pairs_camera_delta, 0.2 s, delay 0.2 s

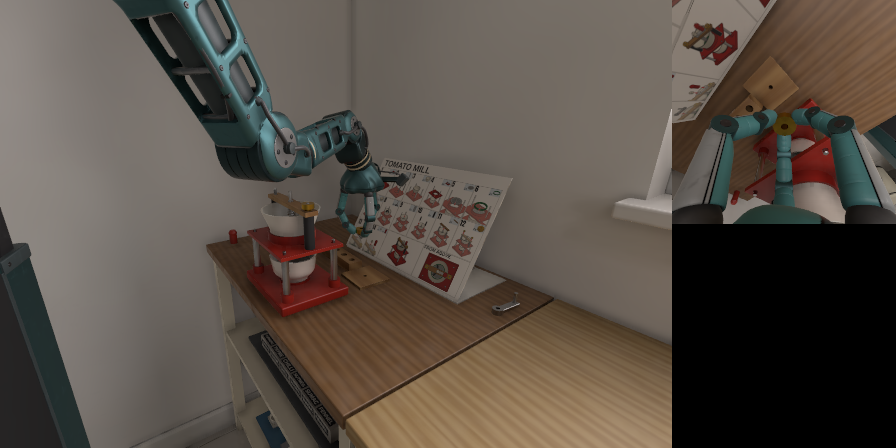R 60 11 822, 2 95 32, -67 25 -70, 21, tips 0 -18 151, 17 10 152, -16 9 151. Base. Camera 420, -1 -95 -32

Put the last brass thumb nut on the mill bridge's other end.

position x=-58 y=-71 z=+27 rotation rx=-0.1 ry=-4.4 rz=-1.5 grip=-15 thumb thumb_x=+0 thumb_y=+15 thumb_z=-7 index index_x=-20 index_y=-11 index_z=-11 middle middle_x=+18 middle_y=-11 middle_z=-11 | base forward=+0 left=+0 turn_left=+0.0
